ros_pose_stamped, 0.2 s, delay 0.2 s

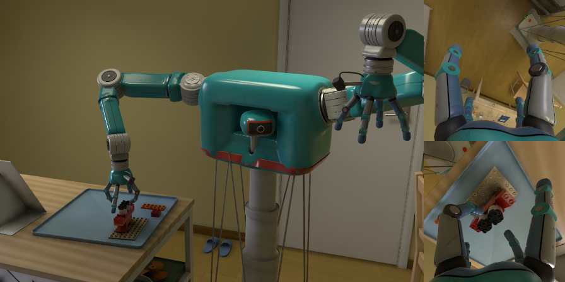R 331 -382 120, 0 1 -100, 40 -92 -1, 54, tips 0 -32 116, 85 0 117, 0 35 118, -83 0 118. L 386 447 519, 0 0 -100, 0 -100 0, 126, tips 0 73 123, 73 0 123, 0 -73 123, -73 0 123. Base. Camera 1367 673 779, -80 -53 -29, -55 84 0
right_pose: {position: {x: 0.3311, y: -0.3824, z: 0.1198}, orientation: {x: -0.979, y: -0.204, z: 0.001, w: 0.003}}
right_gripper: {position: 0.0539}
right_thumb: {thumb_x: 0.0000, thumb_y: -0.0324, thumb_z: 0.1159}
right_index: {index_x: 0.0851, index_y: 0.0000, index_z: 0.1173}
right_middle: {middle_x: 0.0000, middle_y: 0.0349, middle_z: 0.1179}
right_ring: {ring_x: -0.0833, ring_y: 0.0000, ring_z: 0.1176}
left_pose: {position: {x: 0.3857, y: 0.4472, z: 0.5186}, orientation: {x: -1.000, y: 0.000, z: 0.001, w: 0.000}}
left_gripper: {position: 0.1261}
left_thumb: {thumb_x: 0.0000, thumb_y: 0.0727, thumb_z: 0.1231}
left_index: {index_x: 0.0728, index_y: 0.0000, index_z: 0.1231}
left_middle: {middle_x: 0.0000, middle_y: -0.0728, middle_z: 0.1231}
left_ring: {ring_x: -0.0728, ring_y: 0.0000, ring_z: 0.1231}
base: {forward: 0.0000, left: 0.0000, turn_left: 0.000}

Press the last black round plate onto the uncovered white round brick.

right_pose: {position: {x: 0.3352, y: -0.3452, z: 0.1873}, orientation: {x: -0.979, y: -0.204, z: 0.001, w: 0.003}}
right_gripper: {position: 0.0878}
right_thumb: {thumb_x: 0.0000, thumb_y: -0.0500, thumb_z: 0.1226}
right_index: {index_x: 0.0927, index_y: 0.0000, index_z: 0.1116}
right_middle: {middle_x: 0.0000, middle_y: 0.0514, middle_z: 0.1230}
right_ring: {ring_x: -0.0939, ring_y: 0.0000, ring_z: 0.1103}
left_pose: {position: {x: 0.3854, y: 0.4474, z: 0.5186}, orientation: {x: -1.000, y: 0.000, z: 0.000, w: 0.000}}
base: {forward: 0.0002, left: 0.0000, turn_left: 0.000}
